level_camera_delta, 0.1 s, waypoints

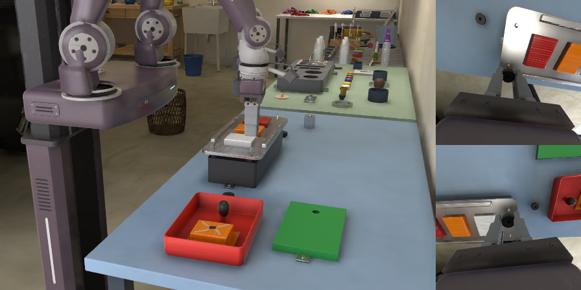R 81 344 1094, -1 100 0, -18 0 -98, 26. L 92 345 1409, -1 100 0, -31 0 -95, 26. Base. Camera 491, 0 33 94, 100 0 0

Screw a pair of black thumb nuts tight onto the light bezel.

R500502500500500500474 L500501500500500500474 B500500500
